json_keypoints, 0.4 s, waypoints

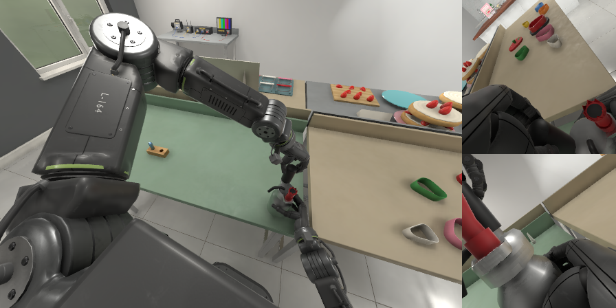R 420 -15 880, 34 92 -20, 94 -34 1, 66, tips 14 0 104, 18 78 105, 4 79 106, -10 79 102, -21 76 91. L 450 -3 1012, -1 1 -100, -48 88 1, 23, tips 15 -22 104, 16 -59 105, 3 -56 104, -8 -33 49, -18 -34 44. Base. Head 27 48. Camera 121 35 1396, 60 30 -75, 45 -89 0
{"right": {"points": [379.4, -125.7, 904.6, 379.3, -0.6, 880.1, 460.0, -29.9, 880.7], "thumb": [14.2, 0.0, 104.4], "index": [18.3, 78.2, 105.3], "middle": [4.1, 78.7, 105.6], "ring": [-9.6, 79.0, 102.4], "little": [-21.5, 75.8, 91.3]}, "left": {"points": [450.7, -3.6, 1131.5, 439.5, 16.3, 1011.8, 460.0, -21.5, 1011.3], "thumb": [15.1, -22.0, 104.0], "index": [16.0, -59.1, 104.9], "middle": [2.7, -56.0, 104.1], "ring": [-8.0, -33.5, 48.6], "little": [-18.0, -33.7, 43.9]}, "base": [0.0, 0.0, 0.000], "head": [0.464, 0.842]}

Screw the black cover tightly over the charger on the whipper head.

{"right": {"points": [380.7, -126.2, 902.1, 387.1, -3.5, 877.2, 454.9, -28.3, 877.4], "thumb": [11.3, 50.0, 91.4], "index": [15.9, 47.5, 102.2], "middle": [3.9, 64.0, 104.4], "ring": [-9.3, 71.2, 103.1], "little": [-21.9, 74.9, 92.1]}, "left": {"points": [451.7, -3.7, 1131.8, 453.4, 9.9, 1011.7, 449.3, -17.7, 1011.8], "thumb": [14.8, -63.0, 81.0], "index": [16.6, -34.3, 95.8], "middle": [4.2, -36.5, 94.3], "ring": [-8.1, -34.0, 48.0], "little": [-17.8, -33.7, 43.6]}, "base": [0.2, -0.5, 0.000]}
